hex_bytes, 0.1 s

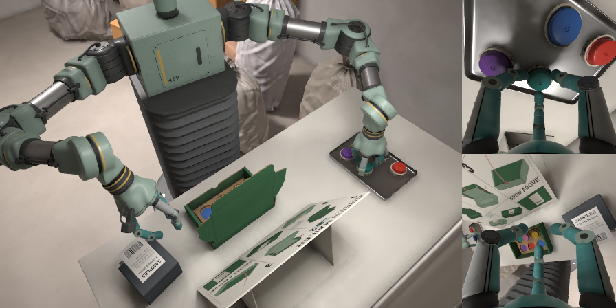R -181 686 355, 44 88 -15, -83 47 31, 42, tips 0 -29 147, 25 15 147, -25 14 147. L 392 903 662, 9 99 -4, 100 -9 2, 43, tips 0 30 147, 25 -15 146, -25 -14 146. Base. Camera 937, -4 78 63, 100 5 0

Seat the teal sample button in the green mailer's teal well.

800800800800800800B418008008008008008008008008007F87F97FD800800800B2D800800800800800800800800800800800800
